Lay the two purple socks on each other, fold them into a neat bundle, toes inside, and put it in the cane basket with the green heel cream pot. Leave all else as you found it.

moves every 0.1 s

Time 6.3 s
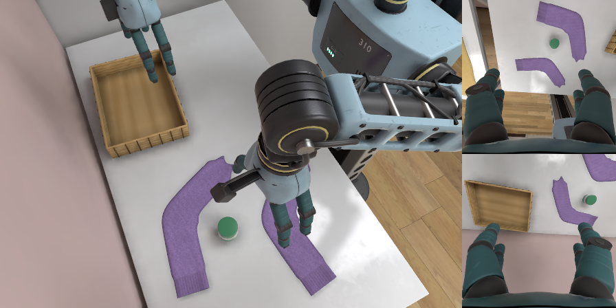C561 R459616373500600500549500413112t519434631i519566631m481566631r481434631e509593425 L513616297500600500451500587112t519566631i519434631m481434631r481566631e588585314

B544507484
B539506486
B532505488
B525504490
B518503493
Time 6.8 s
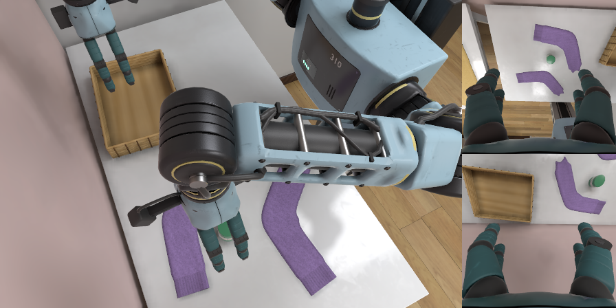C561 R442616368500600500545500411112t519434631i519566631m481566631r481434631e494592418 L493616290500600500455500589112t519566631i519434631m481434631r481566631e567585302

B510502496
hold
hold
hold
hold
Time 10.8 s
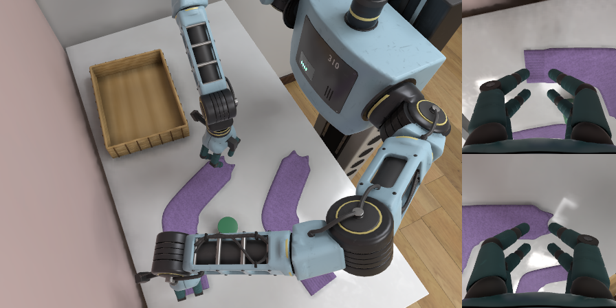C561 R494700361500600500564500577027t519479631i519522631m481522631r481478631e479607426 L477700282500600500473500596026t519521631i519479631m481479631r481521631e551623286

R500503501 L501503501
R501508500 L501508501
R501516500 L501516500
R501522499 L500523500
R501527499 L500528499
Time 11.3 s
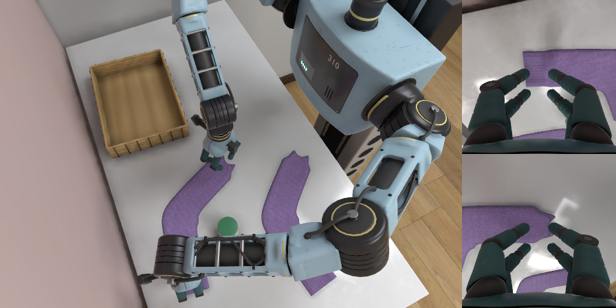C561 R494706361500600501563500577027t519479631i519522631m481522631r481478631e478609424 L477706282500600500473500596026t519521631i519479631m481479631r481521631e550625286

R500529499 L501529500499499500500
R500525500499501500500 L502526500
R501521501 L501521500
R501516501 L501516501
R501513501 L501513501
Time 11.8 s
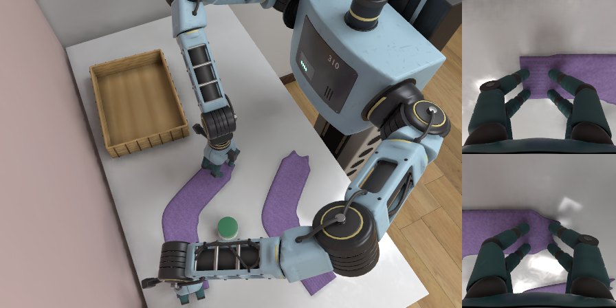C561 R494715360500600500564500577027t519479631i519522631m481522631r481478631e478614420 L477715282500600500472500596026t519521631i519479631m481479631r481521631e548630287

R501510501 L501510501
R501508501 L501507501
L501507501
Lt500501500
Lr500501500
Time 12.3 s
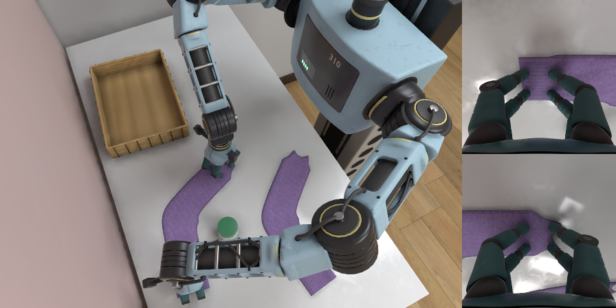C561 R494716361499600499564501577027t519479631i519521631m481521631r481478631e478615420 L477716282500600499472501596027t519521631i519478631m481478631r481521631e547632287

hold
Rt500499500
R500506501 Li500500499
hold
Ri500501500m500501500
R500505500t500504500i500495500m500495500r500505500 L501505501t500496500i500504500m500505500r500496500
R499502499 L500502502
R498501498t500504500 L500501504t500495500
R498500498t500504500i500496500m500495500r500504500 L500501504t500495500i500504500m500504500r500496500
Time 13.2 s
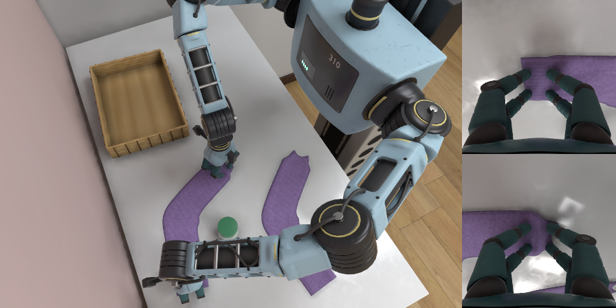C561 R494716360500600499564501577020t519482631i519518631m481518631r481482631e478616420 L477716282500600499472501596020t519518631i519481631m481482631r481518631e547632287

R498500498t500504500i500496500m500495500r500504500 L500501505t500496500m500504500r500496500e499497502
R498501498t500504500i500496500r500504500 L500501505t500496500i500504500m500504500e498499502
R498501498t500504500i500496500m500495500r500504500 L500501505t500496500m500504500r500497500e497498503
R498501498t500504500i500496500m500495500r500504500 L500501505t500496501i500503501m500504501r500497501
R498501498t500504500i500496500r500504500 L500501505t500496501i500504501m500504501r500497501
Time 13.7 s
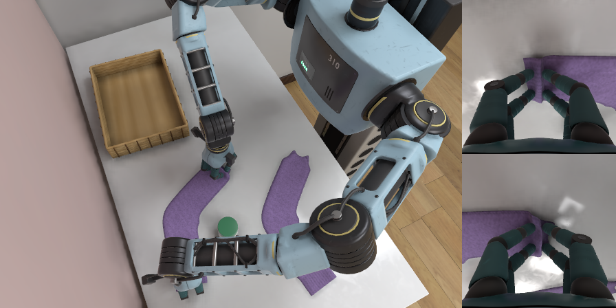C561 R493716359500600500564500577009t519488631i519513631m481511631r481487630e478616419 L476716284500600499472500596010t519511631i519486631m481487631r481513630e547631288

R498501498t500504500i500496500m500495500 L500501505t500495500m500504500r500497500
R498501498t500504500i500495500m500495500r500498500 L500501505t500494500i500505500m500505500r500496500
Rt500504500 Lt500494500i500506500m500505500r500496500
Rt500504501i500495500m500495500r500497501 Lt500494500i500506500m500505500r500496501
Rt500504500i500495500m500495500 Lt500494499i500507499m500506499r500495500
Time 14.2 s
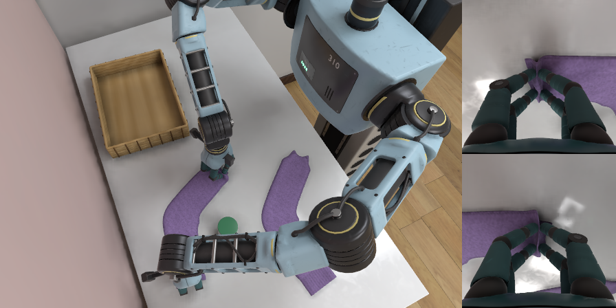C561 R492716358500600500564500577001t519492631i519509632m481506631r481488630e478617419 L476716285500600499472501596001t518506632i519488632m481491632r481509631e546630288

R500499501i500494500m500495500 L500500501t500498499i500503499m500507500r500494500
R499496501i500495498m500498499r500502500 L499497501m500507499r500493499
R497489501t500507497i500490495m500493496r500508497 L498490502m500503499r500492499
R495481502t500511495i500485493m500488494r500513495 L496481502t500493497i500509496m500508496r500492496
R494471503t500512495i500483492m500486493r500514494 L495471503t500490495i500514494m500513493r500488493
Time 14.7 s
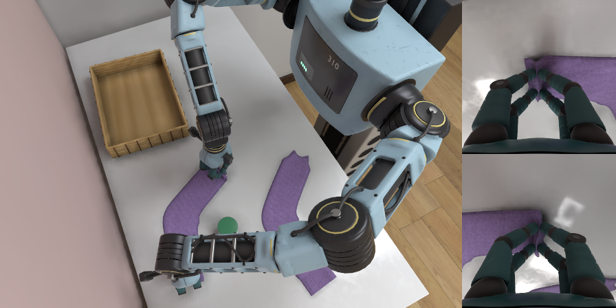C561 R491713358500600500564500577000t519493632i519509632m481504631r481488631e478615420 L475713285500600500472500596001t518506632i519489632m481490633r481507633e546629288

R494464503 L494463503t500487494i500518492m500518491r500484491
R493458503 L493458503
R493454503e503479515 L492453503r500484492
R492450503 L493450503
R493447503 L493447503e497479508
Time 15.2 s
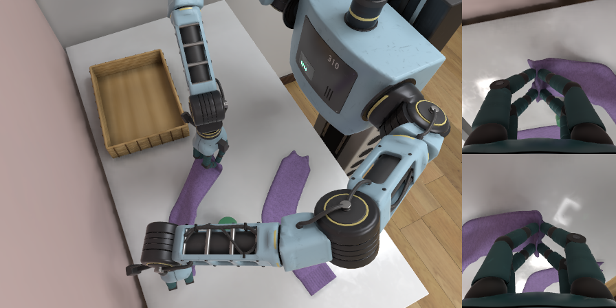C561 R488697359500600500564500577000t519493632i519509632m481504631r481488631e478607427 L472697286500600500472500596000t518505632i519489632m481492632r481508632e547623289

R495449505 L494448506e496480509
R499453510500501500500 L495453512500501500500e496481510
R504463520500503500500 L497462523500504500500e495484509
R511474531501506500500 L498474535500506500500e495486509
R517485541501508500500 L499484547500508500500e494489510
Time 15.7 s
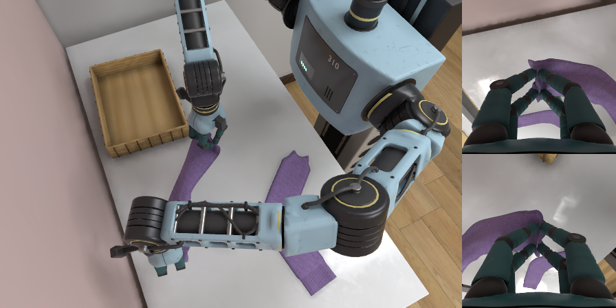C561 R488679364500600499566501575000t519493632i519509632m481504631r481488631e480599436 L469679292500600500475500597000t518505632i519489632m481492632r481508632e546615292

R522493548501509500500 L500492556500509500500e493491511
R523497549500509499500 L501496556500509500500e491493512
R522499545500508499500 L501499551500508500500e491495512
R517500534501506499500 L501500539501506500500
R511501520 L501500523
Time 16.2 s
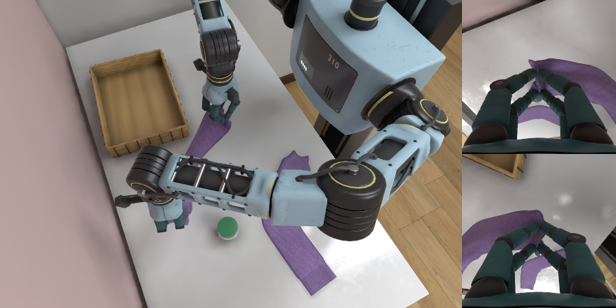C561 R495677380500600499574501567000t519493632i519509632m481504631r481488631e482595452 L469677311500600499485501599000t519505632i519489632m481492632r481508632e544611296

R506501509501502500500
hold
hold
hold
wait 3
B500500501
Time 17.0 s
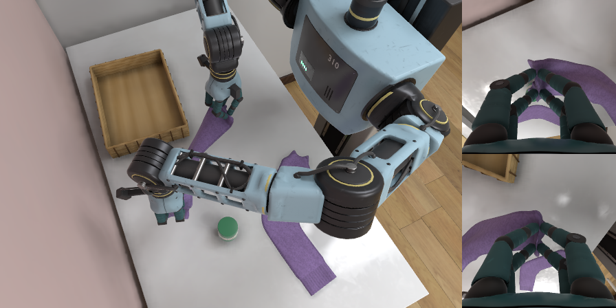C561 R496677384500600500576500566000t519493632i519509632m481504631r481488631e482595454 L469678315500600500487500599000t519505632i519489632m481492632r481508632e543611297

B496501508
B490502523
B483503539
B477504552
B472505561
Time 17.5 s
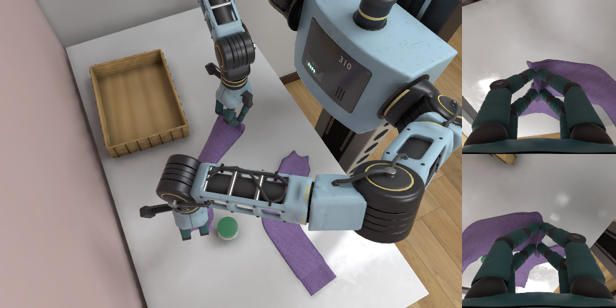C561 R505678377500600500568500573000t519493632i519509632m481504631r481488631e484595445 L485678305500600500477500597000t518505632i519489632m481492632r481508632e561611295

B469506568
B468506570
B470505567
B473504560
B478504551
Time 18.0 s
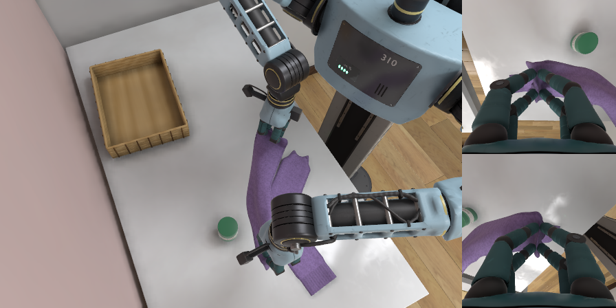C561 R530677365500600500548500588000t519493632i519509632m481504631r481488631e492595425 L529677290499600500453499588000t518505632i519489632m481492632r481508632e604611300

B484503538
B490502522
hold
hold
hold
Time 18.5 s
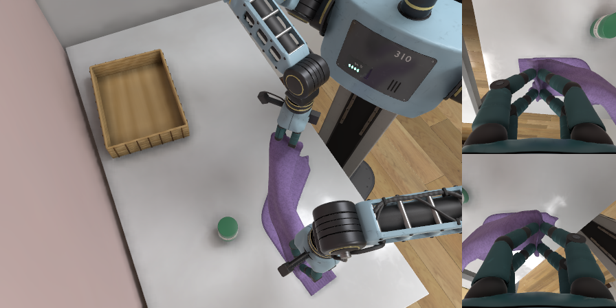C561 R537677362500600500541500591000t519493632i519509632m481504631r481488631e495595420 L541678288499600500447500585000t518505632i519489632m481492632r481508632e616612303

hold
hold
hold
hold
hold
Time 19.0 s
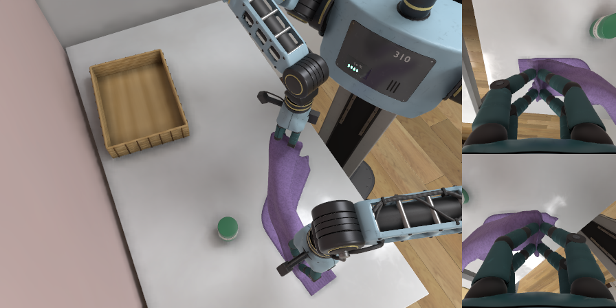C561 R537677363500600500541500591000t519493632i519509632m481504631r481488631e495595420 L541677288499600500447500585000t518505632i519489632m481492632r481508632e616611303

hold
hold
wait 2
R501505500 L501505500
R501512500 L501512500
R501524499500499500500 L502523499
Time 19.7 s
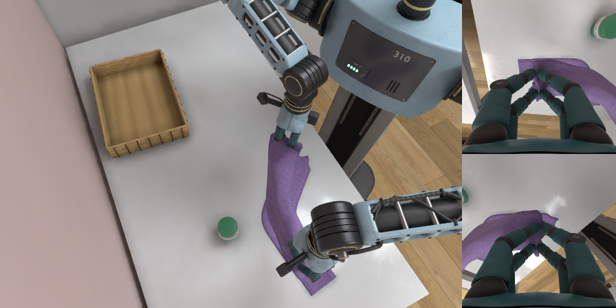C561 R537679362500600500541500591000t519493632i519509632m481504631r481488631e495595419 L541679288499600500447500585000t518505632i519489632m481492632r481508632e616612303

R501533498 L503533498
R503540498 L505540498
R506542499 L507542499
R510540500 L511540500500500500500e502515495
R513537501 L513537501e504511496
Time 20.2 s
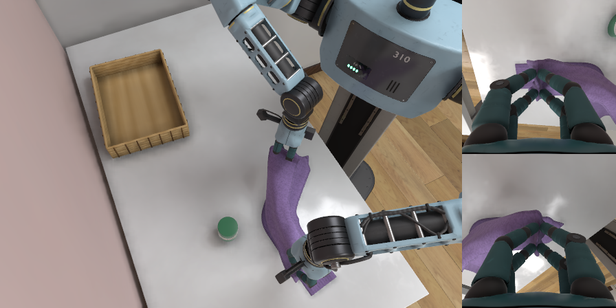C561 R538694362500600500540500592000t519493632i519509632m481504631r481488631e495600411 L543694287500600500447500585000t518505632i519489632m481492632r481508632e616618301

R515534502 L515534502
R516532502 L516532502
R516529502 L516529502
R516527502e511510476 L516526502
R516523502 L516523502
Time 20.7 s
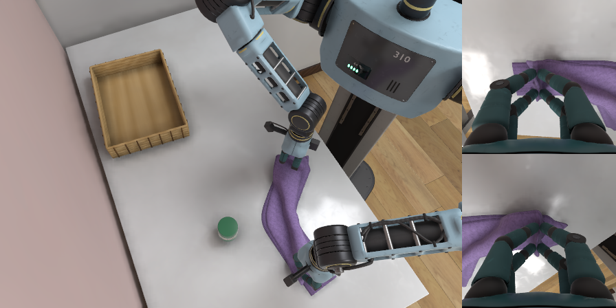C561 R544707362500600500540500592000t519493632i519509632m481504631r481488631e498605400 L549707288500600500447500585000t518505632i519489632m481492632r481508632e619622299

R515520502 L515520502
R513516502 L513516502
R510512502t500511495i500484492m500487493 L511512501m500516492
R507507502t500504497i500491495m500495496r500507497 L507507501t500496497i500510495m500509495r500492495
Rt500491499i500506498m500511499r500495499 L504504501t500510499i500496498m500494498r500507498
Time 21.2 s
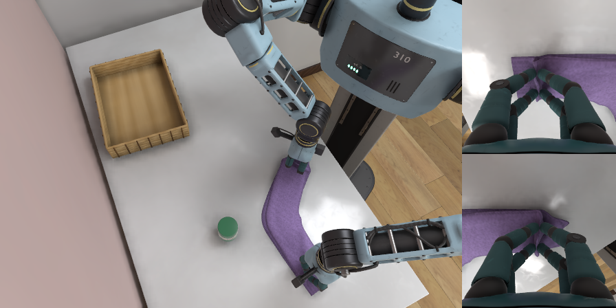C561 R549714362500600500540500592000t519493632i519509632m481504631r481488631e502607394 L554714288500600500447500585000t518505632i519489632m481492632r481508632e622625298

R502501501t500482499i500516499m500521500r500487500 Lt500520499i500486499m500484499r500517499
Rt500481500i500519500m500522501r500485501 Lt501521500i500483500m500481500r500519500
Rt500487500i500514500r500489501 Lt500514500i500487500m500485500r500514500
R500500501t500495500m500507500 Lt500505500m500493500
Ri500502500 Li500498500r500502500
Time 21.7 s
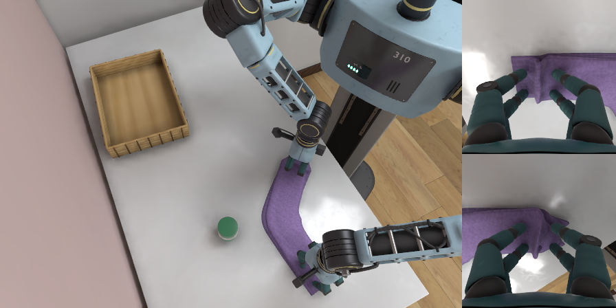C561 R550714362500600500540500592036t519474631i519526631m481526631r481475631e502608394 L554714288500600500447500585036t518527631i519474631m481474631r481526631e622625298

hold
hold
R500499502499500501500 L501498500501500500500
R501499503498500501500 L501498498502500501500
R501499504497500501500 L502498497503500502500
R501499504496500502500 L502498496503500502500
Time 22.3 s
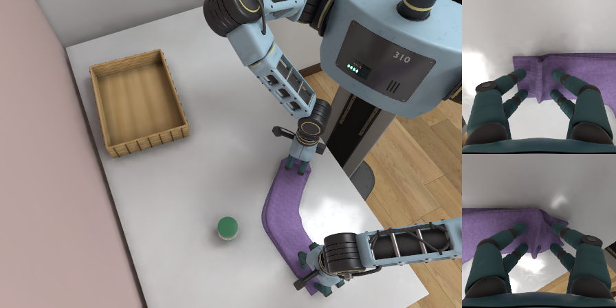C561 R550714363499600498540503592037t519473631i519526631m481526631r481474631e502607394 L554714287499600502447497585037t518526631i519473631m481474631r481526631e623625297

R501499504496500502500 L502498496503500503500
R500499504496500502500 L502499496503500502500
R500499504497500501500 L502499497503500502500
R501499503498500501500 L502499498
hold
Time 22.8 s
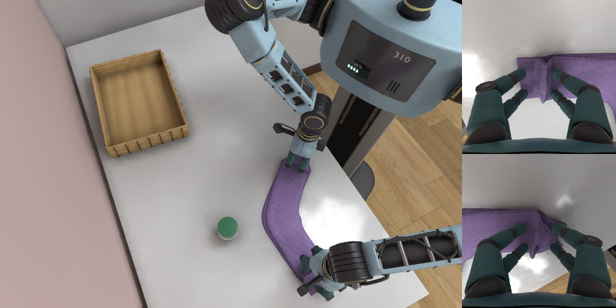C561 R550714364497600493540507591037t519473631i519526631m481526631r481474631e503605394 L555714285496600506447493584037t518526631i519473631m481474631r481526631e625627297

hold
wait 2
R500501501 L500500502
R500502501 L500502502
R500504502 L500504502
R500505502 L500505501
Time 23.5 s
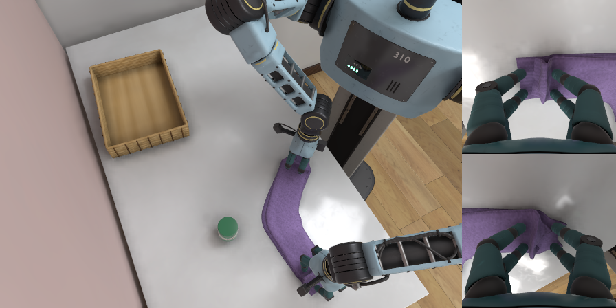C561 R550714364497600493540508591037t519473631i519526631m481526631r481474631e504606393 L555714286496600507447492584037t518526631i519473631m481474631r481526631e626627297

R501506502 L500505501
R501505501t500505500i500495500m500495500r500505500 L500505502t500495500i500506500m500505500r500495500
R500504500
R499502499t500505500i500495500m500495500r500505500 L499503504t500495500m500505500r500495500
R498502497t500505500i500495500m500495500r500505500 L498502504t500494500i500505500m500505500r500495500
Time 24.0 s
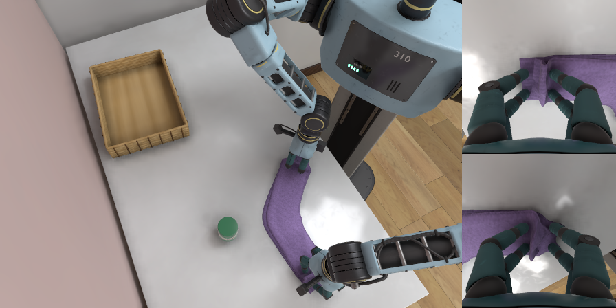C561 R550716364497600493540507591029t519478631i519523631m481522631r481478631e504607393 L555716286496600506447493584028t518522631i519478631m481478631r481523631e625628297

R498502496t500505500i500495500m500495500r500505500 L498502504t500494500i500505500m500505500r500495500
R498502496t500505500i500495500m500495500r500505500 L498502504t500494500i500505500m500505500r500495500
R498501497t500505500i500495500m500495500r500505500 L498502505t500494500i500505500m500505500r500495500
R498501497t500505500i500496500m500496500r500505500 L498502505t500494500i500505500m500505500r500495500
R498501497t500505500i500496500m500496500r500505500 L498502505t500494500i500505500m500504500r500495500
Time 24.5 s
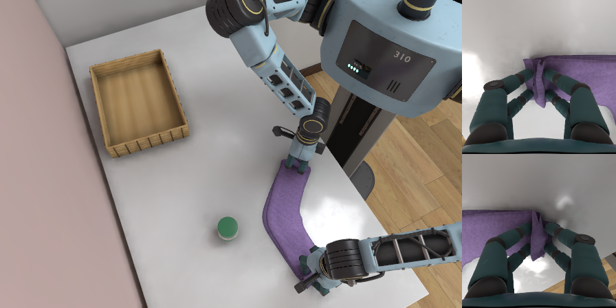C561 R549716363497600493540508591016t519485631i519516631m481515631r481484631e503607393 L554716287496600506447493584013t518514632i519485631m481484631r481516631e624628297

R498501497t500505500i500496500m500496500r500505500 L498502504t500494500i500505500m500504500r500495500
R498501497t500505500i500496500m500496500r500505500 L498502504t500494499i500505500m500504500r500495500
R498501497t500505500i500496500m500496500r500505500 L499502504t500493499i500505500m500504500r500495500
R498501497t500506500i500496500m500496500r500505500 L499502504t500493499i500506500m500505500r500494500
R498501497t500506500i500495500m500495500r500505500 L498502505t500499499i500501499m500505500r500494499
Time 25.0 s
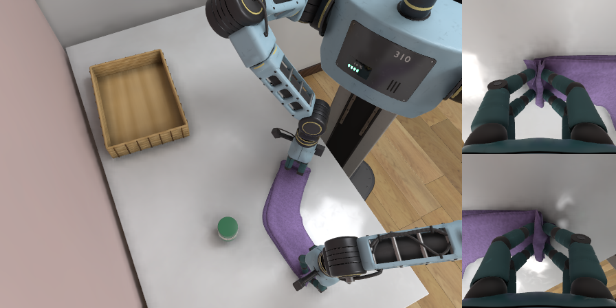C561 R549716361497600493540508591005t519491631i519512631m481511631r481491631e503607393 L553715288496600506447492584005t518508632i519487632m481488631r481511632e624628297

R498502498t500506500i500495500m500495500r500505500 L498502505m500506500r500493499
R499502498i500499500m500501500r500505500 Li500502499m500506499r500493499
R499502499t500501499m500500499r500506500 Lm500502499r500493499
Ri500499499r500507499 Lt500497499i500505498m500506497r500494497
Rt500504498i500495498m500495498r500503498 Lt500493498i500510496m500512495r500489495
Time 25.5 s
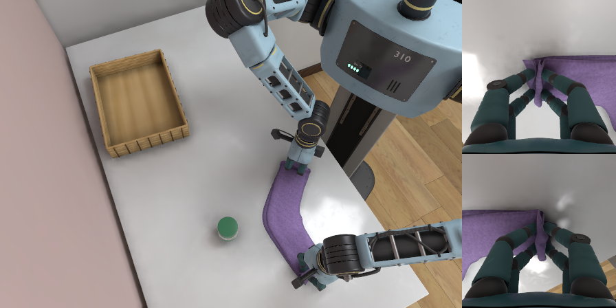C561 R548715360497600493540508591004t519494632i519514632m481512632r481494632e503607393 L553715289496600506447493584007t518509631i519486632m481488632r481509633e623628297

R499499500501500499500t500508497i500490496m500490496r500507496 Lt500490496i500515494m500517493r500485492
R499495499503500499500t500511496i500485494m500485494r500512494
R498487495505499498500t500511495i500483493m500484493r500514493
R496480492506499497500
R494476488e495494510
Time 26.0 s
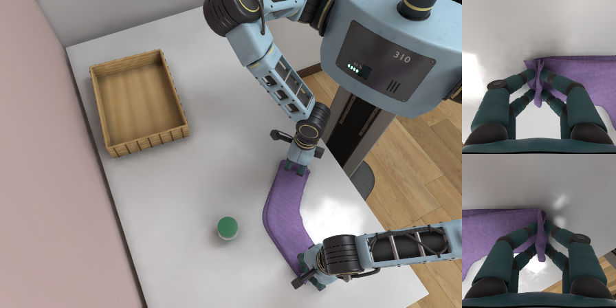C561 R548712359498600497539503592002t519495632i519513632m481511631r481494631e502607394 L553716289496600506447492584003t518507631i519488631m481489632r481509632e623628297

R493475485503499498500
R493478483
R493482484501499500500
R495489489
hold
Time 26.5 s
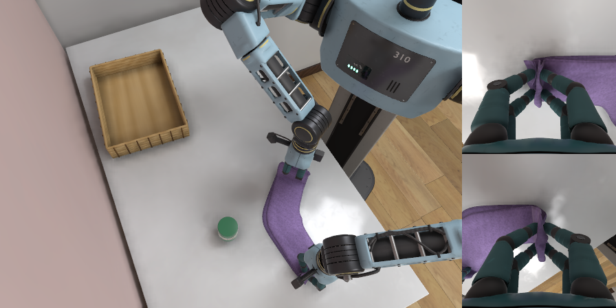C561 R545704353500600500538500592002t519495631i519513632m481511631r481494631e501605397 L553716289496600506447492584003t518507631i519488631m481489632r481509632e623628297

hold
R500499500
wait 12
R499499498
R497498494
R494497487500499500500
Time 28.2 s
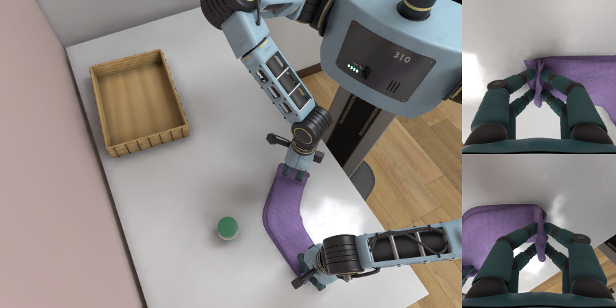C561 R544703351500600500538500592002t519495631i519513632m481511631r481494631e501605397 L553716289496600506447492584003t518507631i519488631m481489632r481509632e623628297

R491497480
R489499475500498500500
R488503473499498500500
R489510475499498500500
R490516478
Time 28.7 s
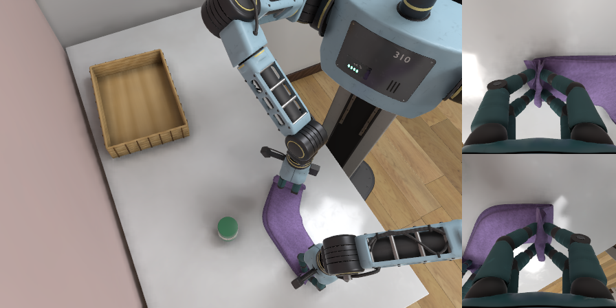C561 R541704343500600500536500593002t519495631i519513632m481511631r481494631e501609394 L553716289496600506447492584003t518507631i519488631m481489632r481509632e623628297

R492519483
R495518488499499500500i500484493r500513493
R497513493t500503497i500490496m500491496r500506496
Rt500490499i500503498m500504499r500492499
Rt500481500i500511500m500513500r500482500
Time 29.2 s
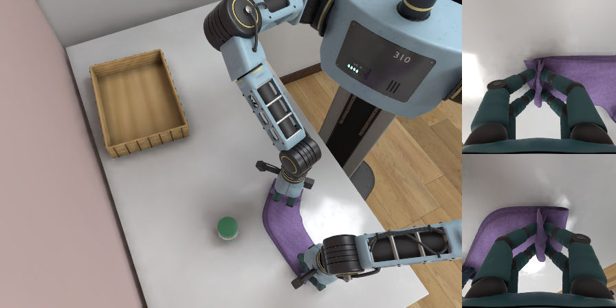C561 R538710336500600500535500594004t519493631i519512631m481511631r481493631e502614390 L553716289496600506447492584003t518507631i519488631m481489632r481509632e623628297

Rt500481500i500514500m500515500r500481500
hold
Rt500495500i500505500m500506500r500493500
Rm500502500r500498500
hold
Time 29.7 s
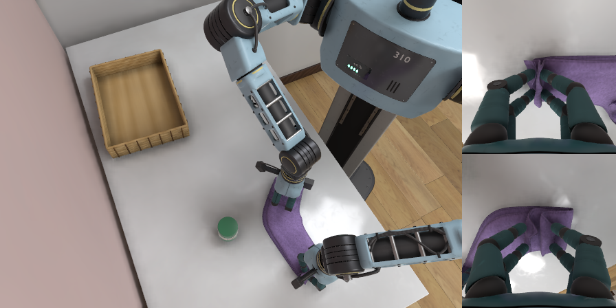C561 R538710336500600500535500594035t519474631i519525631m481525631r481475631e502614390 L553716289496600506447492584003t518507631i519488631m481489632r481509632e623628297

R499498500t500501500
R499496498
R498492494
R497488492
R496481493
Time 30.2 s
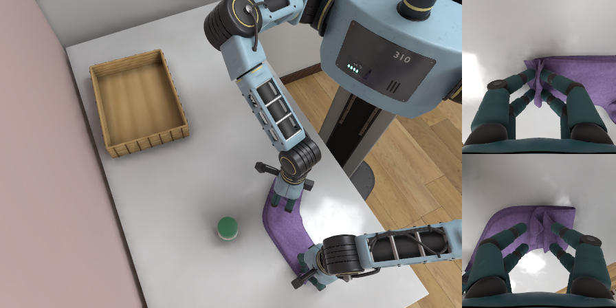C561 R538708334500600500535500594034t519475631i519525631m481525631r481475631e502614390 L553716289496600506447492584003t518507631i519488631m481489632r481509632e623628297

R494476496500502500500t500494500i500506500m500506500r500494500
R488472504500506500500t500482500i500518500m500518500r500482500 L500501502
R479472514500511500500t500471500i500529500m500529500r500471500 L500500502
R466474525500519500500t500465500i500533501m500532501r500468501e482480534 L499493504498501499500
R455478535501525500500i500527499m500527499r500473499e478481544 L498485506496502498500
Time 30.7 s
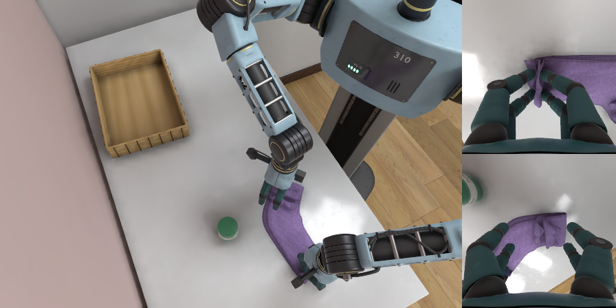C561 R529697338500600499548501588096t519442632i519554633m481554632r481446632e498608397 L553715290497600506447493585003t518507631i519488631m481489632r481509632e623627297

R447481541501529500500i500517499m500517499r500483499e476485552 L496473510495504497500
R443482545501532500500e471499560 L495464514495505497500
R442483546501533500500e468513566 L493459520496508498500
R442484546501533500500e470523567 L492458525497510499500
R447486542501530500500e478523561 L490461530499512499500
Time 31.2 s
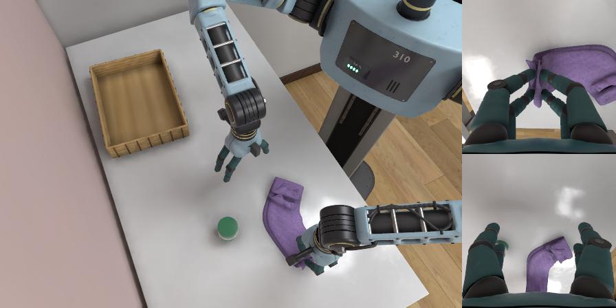C561 R506690355501600499581500559112t519434631i519566631m481566631r481434631e486608422 L550700296499600500456500590003t518507631i519488631m481489632r481509632e622619299

R454488536501526501500e486520550 L490465533500513499500
R468492526501518501500e492516534 L491472532500513499500
R480494516501512501500e495513520 L493478528500512500500
R490497508e498506508 L496486519
Re499503503
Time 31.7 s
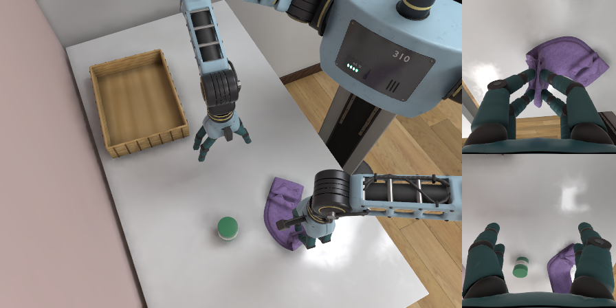C561 R495687363500600500591500541112t519434631i519566631m481566631r481434631e482615436 L546691307500600499470501595003t519507631i519488631m481489632r481509632e620613301

L500497504501502500500
hold
hold
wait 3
R502500500 L502500499
hold
